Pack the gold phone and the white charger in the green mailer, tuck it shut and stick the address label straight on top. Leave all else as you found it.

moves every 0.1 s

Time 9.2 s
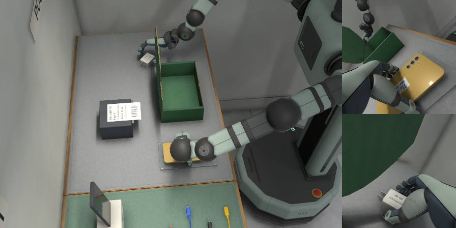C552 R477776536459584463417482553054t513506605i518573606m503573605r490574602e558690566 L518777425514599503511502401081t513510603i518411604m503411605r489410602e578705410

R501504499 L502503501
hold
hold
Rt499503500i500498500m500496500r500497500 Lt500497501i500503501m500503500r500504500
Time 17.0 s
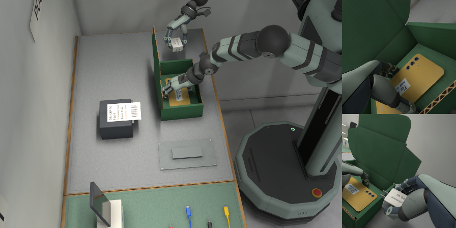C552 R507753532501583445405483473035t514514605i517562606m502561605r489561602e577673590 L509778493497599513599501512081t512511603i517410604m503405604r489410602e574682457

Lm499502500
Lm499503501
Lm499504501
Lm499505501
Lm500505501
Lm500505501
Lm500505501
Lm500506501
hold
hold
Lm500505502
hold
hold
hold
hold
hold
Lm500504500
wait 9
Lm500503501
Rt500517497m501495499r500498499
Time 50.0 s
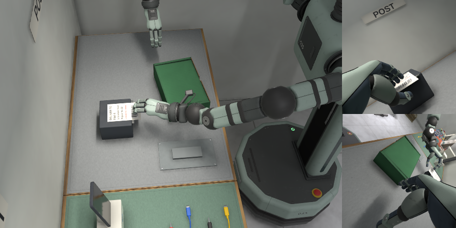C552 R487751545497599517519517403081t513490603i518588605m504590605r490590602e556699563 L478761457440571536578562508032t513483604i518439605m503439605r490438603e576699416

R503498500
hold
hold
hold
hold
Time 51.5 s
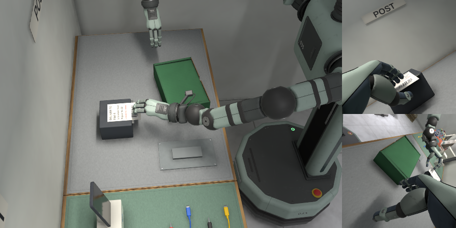C552 R487751545497599517519517403079t535503605i518594602m503596604r490592602e556700563 L478761457440571536578562508032t513483604i518439605m503439605r490438603e576699416

Rt524574464i504527479m500530484r496526484
Rt492564464m500523485
Rt480538478i502509491m500512490
Ri501504495m500505495r499506493
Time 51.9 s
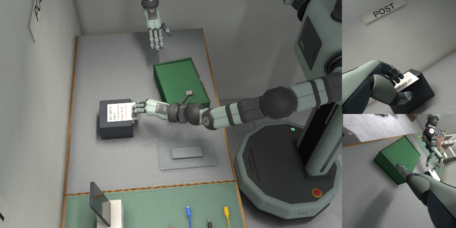C552 R487751545497599517519517403028t555582565i522618585m503627588r486618586e556700563 L478761457440571536578562508032t513483604i518439605m503439605r490438603e576699416

Rt492505498i501503496
Rt496502499 L500500500
Rt498501500r500501499 L495501499
L490503499t500498500i500502500m500502500r500503500
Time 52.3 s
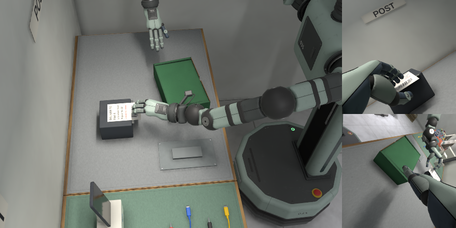C552 R487751545497599517519517403024t547587563i522618584m503628586r485621582e556700563 L477761457440571536578562508032t513483604i518439605m503439605r490438603e575700417

L488502499t500495500i500504500m500505500r500506500
L491501499i500504500
Rt501500500 L496498499t500495500i500504500m500505500r500506500
L500498500t500496500i500504500m500505500r500501500
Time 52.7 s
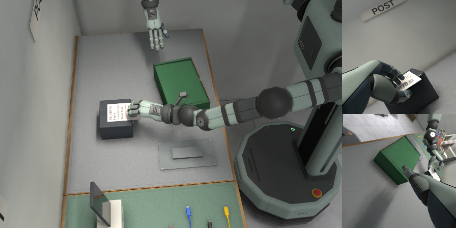C552 R487751545497599517519517403024t547587563i523619584m503628586r485622582e556700563 L473762456440571536578562508022t513478604i518443605m504444605r490444603e574703419

L501498500t500496500i500504500m500505500
L501498500t500496500i500505500m500505500
Rt499501500 L501497500t500496500i500505500m499500500
Lt500495500i500505500m500499500
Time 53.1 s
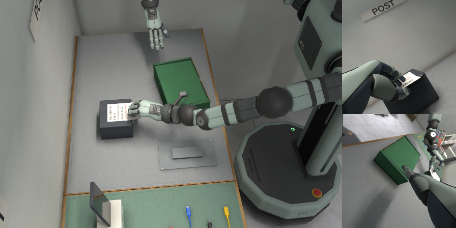C552 R487751545497599517519517403024t548587563i523619584m503628586r485622582e556700563 L473761456440571536578562508012t513473605i518449605m503448605r490444603e574702419

L501497500t500495500i500505500
L501497500t500495500i500505500
L501497500t500495500i500505500
L502498500t499495500i500505500
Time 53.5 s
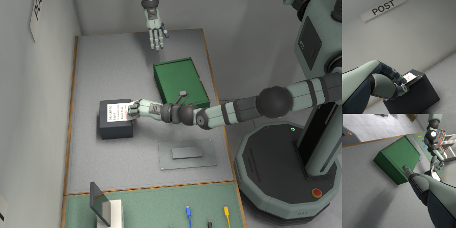C552 R487751545497599517519517403024t547587563i523619584m503628586r485622582e556700563 L473760456440571536578562508005t513468605i518454606m503447605r490444603e574702419

L502497500t500498500i500502500m500501500r500501500
L501495500t500495497i499505497m500502499r500502499
L501487500t501490496i499508496m500504499r500503499
L503476502t501487494i499509495m500504498e504488496
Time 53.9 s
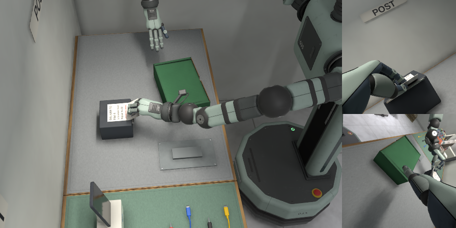C552 R487751545497599517519517403024t547587563i523619584m503628586r485622582e556700563 L473758457440571536578562508001t513465604i518455606m503449605r490446602e575700419

L508464505t502488495i499509496
L513458509500499500500t501493497i499507497m500501499
L520459517500497501500t502495499i500507498m500501500
L527466524501495502500
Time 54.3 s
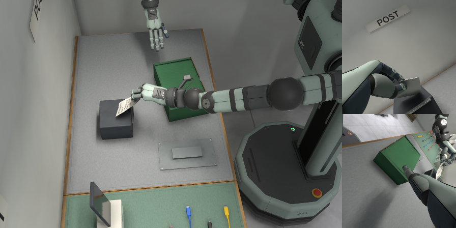C552 R487751545497598517519517403024t547587563i523619584m503628586r485622582e556699563 L477743461439571535578562510000t512463603i517456605m503450604r490447602e579688416

L532474530502494503500t502495498
L535482533502494504500
L536490535501494503500
L537496536501493503500e495501510
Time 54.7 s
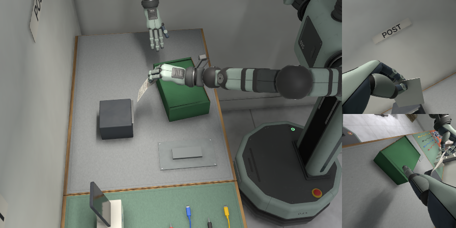C552 R487751545497599517519517403024t547587563i523619584m503628586r485622582e556700563 L491735474433567531574565518000t513464603i518457605m503450604r490447602e582680419

L537500536502493503500
L536504534502494503500
L532506529502494503500
L528507523501494503500t502493497
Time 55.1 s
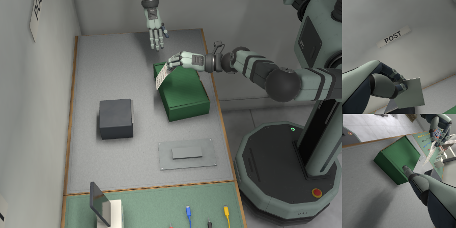C552 R487751545497599517519517403024t547587563i523619584m503628586r485622582e556700563 L505736488427563527569568527000t513464603i518457605m503450604r490447602e576691422

L521507515501495502500t502491497i499507497m500502499
L516505509501496502500t502490496r500501500
L510502505t502491497
L505500502500499501500t502494498i499505497m500501499
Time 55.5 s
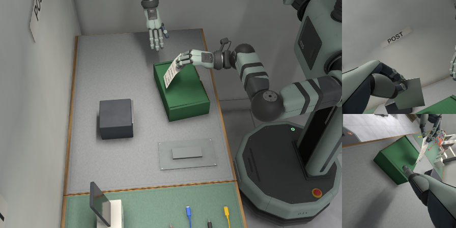C552 R487751545497599517519517403024t547587563i523619584m503628586r485622582e556700563 L511738493424561523565569531000t513464603i518457605m503450604r490447602e572712423

hold
hold
Lt502495498i499506498m500501500
hold
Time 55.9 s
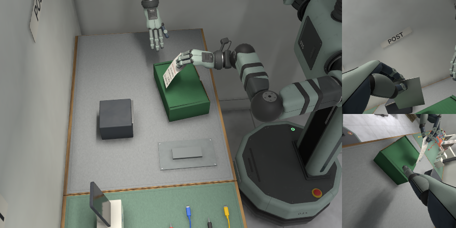C552 R487751545497599517519517403024t547587563i523619584m503628586r485622582e556700563 L511738493424561523565569531000t513464603i518456605m503450604r490448602e572712423

L503498499
hold
hold
hold
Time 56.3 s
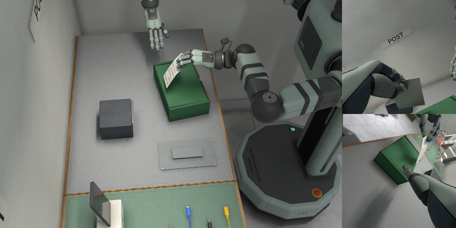C552 R487751545497599517519517403024t547587563i523619584m503628586r485622582e556700563 L511738493424561523565569531000t513464603i518456605m503450604r490448602e572712423

R505500489500499500500 L501501499506497499500
R508500478500497500500 L500504498512494498500
R511500467500496501500 L499508497514493498500
R512500462500496501500 L501509497513493499500
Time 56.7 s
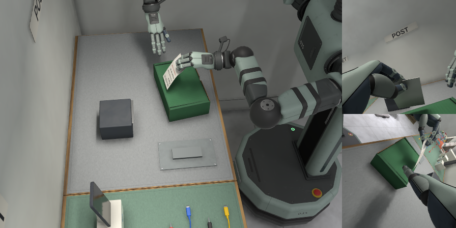C552 R489752537496599517522517404024t547587563i523619584m503628586r485622582e556696561 L511740492424559526564563544000t513464603i518456605m503450604r490448602e572720423

R513502459500497500500 L507512500509496499500
R512504460500497500500 L512515503
R511505463 L515517504
R510507467 L516517504
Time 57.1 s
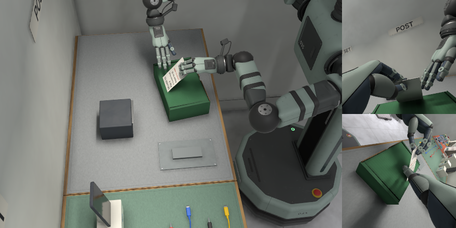C552 R493753521495598517526518405024t547587563i523619584m503628586r485622582e557692555 L514746493423558528563559551000t513464603i518456605m503450604r490448602e572725424

R508509475 L515519504
R507510483 L512519503
R504512491 L509517502
R502514498 L506513502
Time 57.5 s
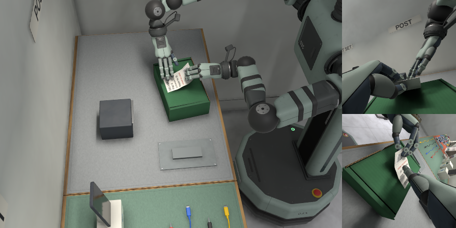C552 R496758513495598517526517405024t547587563i523619584m503628586r485622582e557692551 L519754494423558528563559551000t513464603i518456605m503450604r490448602e572728426

R501515503 L503507501
R501514505
R501513505
R501513505
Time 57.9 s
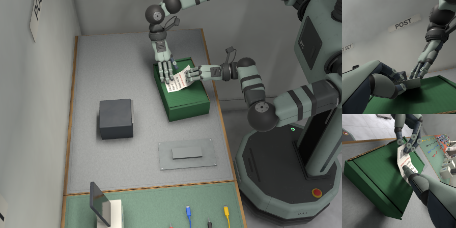C552 R495763514495599516526516405026t547587563i523619583m503632582r485622581e556695552 L520756495423558528563559551000t513464603i518457605m503450604r490448602e572727426

R501511504i500501498r500499501
Rm500496505r500499501
Ri500500499m501494508 Lm500502499
R502507501i500497503m501493509
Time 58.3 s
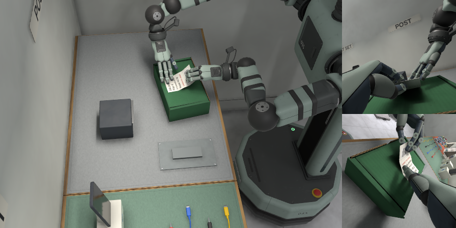C552 R495764515495599513527514405028t547587563i523621581m503634579r485623580e556697553 L520756495423558528563559551000t513464603i518457605m503450604r490448602e572727426

Ri500499500m501492510
Ri499497502m500491511
Ri500500499m500492510r499498503
Ri499497502m501491510 L500500500
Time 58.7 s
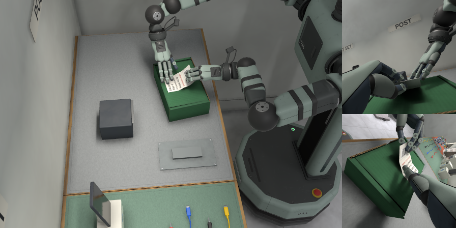C552 R495764515495599513527513405027t547587563i522621582m503633580r485623580e556697553 L520756495423558528563559551000t513464603i518457605m503450604r490448602e572727426

Ri500500498m501490511
R502507501505500500500i500500497m501491511r500497503
Rm501488513r500497503
Ri500500497
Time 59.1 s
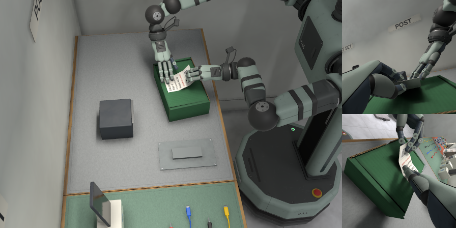C552 R495764514495599513527513405027t547587563i522621580m503633580r485622581e556697553 L520756495423558528563559551000t513464603i518456605m503451604r490448602e572727426

Ri500499499m501489513r500497504 Lt501497500i500503499
R502507502i500500502m501488513 Lt500500501i500501500m500500501
Rm501487514 Lt500501500i500499500m500499500r500499500
Rm501485515
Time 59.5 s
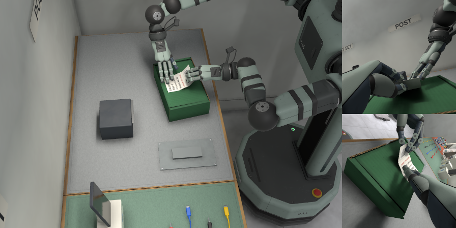C552 R495764514495599512527513405027t547587563i522621580m503633581r485622581e556697553 L520756495423558528563559551000t512465604i518456606m503450605r490447602e572727426

Rm501486515r500498503 Lt500501499i500499499m500498499r500498500
Rm501485515 Lt500502500i500498500m500498500r500498500
Rm501485515 Lt500506500i500495500m500495500r500495500
Rm501484516 Lt501513500i500489500m500491501r500492500
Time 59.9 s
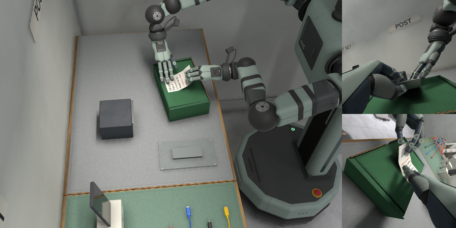C552 R495764514495599512527513405026t547587563i522621581m503632582r485622582e556697553 L520756495423558528563559551004t512467603i518453605m503447604r490444602e572727426

Rm501483516 Lt501519500i500486500m500488501r500489500
Rm501483517 Lt502522500i500486500m500488501r500488500
Rm501482517r500498502 Lt502523499i500487500m500488500r500488500
Rm499482517 Lt502522498i500489500m500488500r500489500
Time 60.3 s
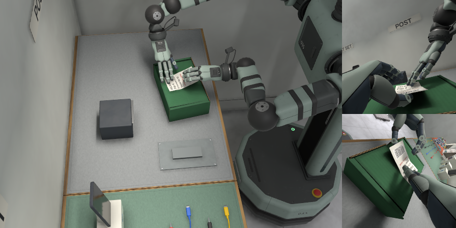C552 R495764514495599512527513405026t547587563i522620581m507631583r485622582e556697554 L519756495423558527562559551041t512488604i518436605m503433605r490430602e572727426

Rm498481518r500498501 Lt503522497i500489500m500488500r500489500
Rm497480518 Lt504520496i500489500m500489500r500489500
Lt500508500i500489500m500489500r500490500
Rm496480517 Lt498500503i499492501m500489500r500491500
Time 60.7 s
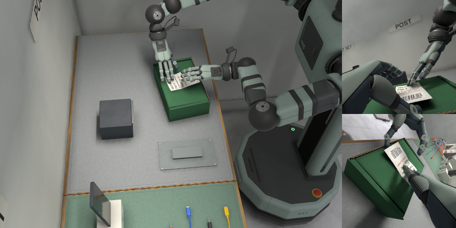C552 R495764514495599512527513405026t547587563i522620581m508630584r485620583e556697553 L520756495423558528563559551077t515510601i518422605m503418605r489416602e572727426

Rm496480517r501499501 Lt499499502i500490499r500495500
Rm495479517 Lt498500501i500492499r500497500
Rm495479518r501500501 Lt498502499
Rm494479518 Lt497503499
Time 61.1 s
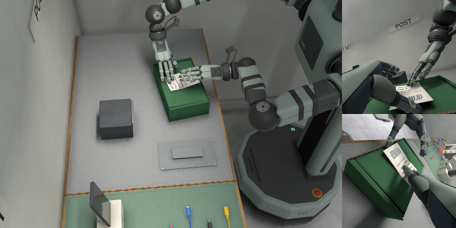C552 R495763514495599512528513405025t547587563i522620581m507630584r485620583e556697553 L520756495423558528563559551081t515508604i518411604m503411605r489410602e572727426

Rm494479518r501500500
Rm493479518 Lt496504498
Rm493478518
Rm492478518 Lt496504498
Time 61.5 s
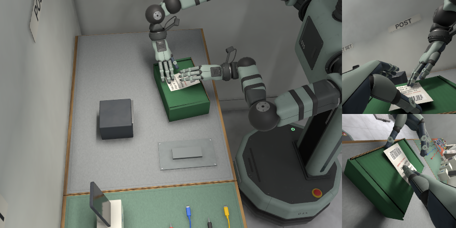C552 R496763514495599512528513405025t547587563i522620581m506630584r486620583e556698553 L520756495423558528563559551081t514509604i518411604m503410605r489410602e572727426

L501500500500500500500t496504498
Rm492477518r499501499 L502500501t496504498
L504499501t496504498
Rm493477519 L508497502
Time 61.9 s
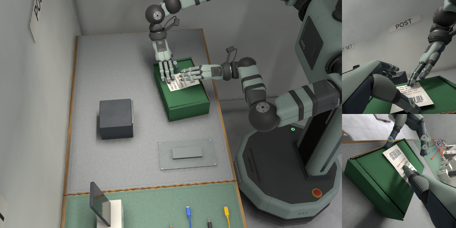C552 R496763514495599511528512405025t547587563i522620581m505629585r485621582e555698553 L520756495423558528562559552081t513509603i518411604m503410605r489410602e572728426

L512495503
L517494505500500500500t498507497
Rm493476519 L516491497499502499500t500504499e508515491
L510489482498505496500t502499501
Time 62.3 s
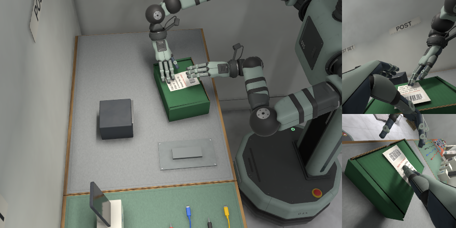C552 R496763514495599511529512405025t547587563i522620581m504630585r485621582e555698553 L526753496424558528563559550081t510514602i518411604m503410605r489410602e574734425

L504488465496509492500t502497502
Rm493476519 L502488452494514488500
R499504502 L503487446493516487500
R500495501 L507487444492515489500t501499500
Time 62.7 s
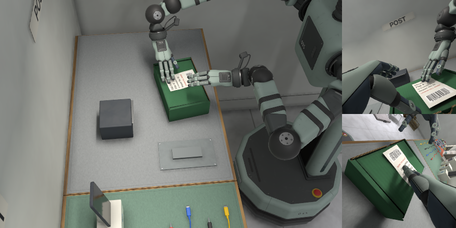C552 R496763514495599512529512405025t547587563i522620581m504629586r485621582e555697553 L529748478439571535579551534081t512511603i518411604m503410605r489410602e587731401

R507489500 L510488445493513492500
R520489501 L511487447493512495500
R527493502m497487508 L510487450494510499500
R525500502m499491504 L509488456496509502500
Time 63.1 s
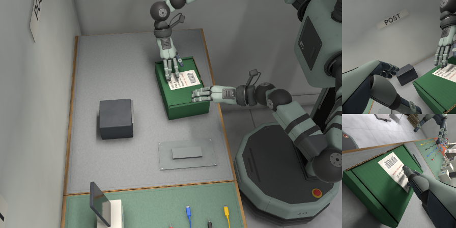C552 R501759514495599515527516405015t547587563i522620581m495610601r485621582e559686555 L533744456451579537587547515081t513510603i518411604m503410605r489410602e613722381

R515508504m502495502e503493505 L505490462497507504500
R506515507m506503498e497505504 L501493470498506505500
R501520509m509506498 L499496481499504504500
R501521508m510506498 L499498492
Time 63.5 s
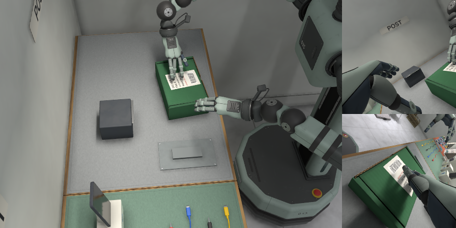C552 R504761516494599514525515404019t547587562i522620581m493616596r484621582e560684559 L534740443450577539585552506081t513510603i518411604m503410605r489410602e631718376

R502519504m510503499 L499500499500500501500
Rm511497504
Rm511497504
R505511498m511497503 L501500499
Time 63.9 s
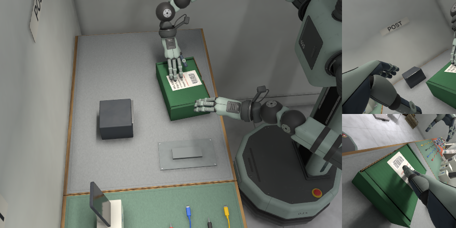C552 R504763517495599512525513404024t547587562i522620581m499628586r485621582e559686560 L534741443449577539584553506081t513510603i518411604m503410605r489410602e631718376

R504504498m508495505
R505495496m509495505
R512488495m509495506
R523487500m508495505
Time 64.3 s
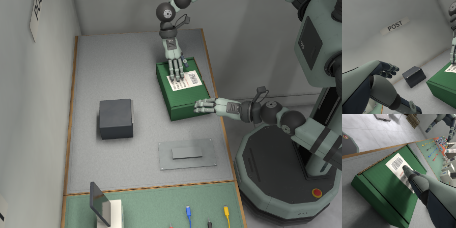C552 R506761515496599515526515405023t547587562i522620581m506625589r485621582e560683558 L534741442449577539585553506081t513510603i518411604m503410605r489410602e631718376

R528491503m502500500
R523499504m497504496
R513508505m495505495
R504514507m496504496
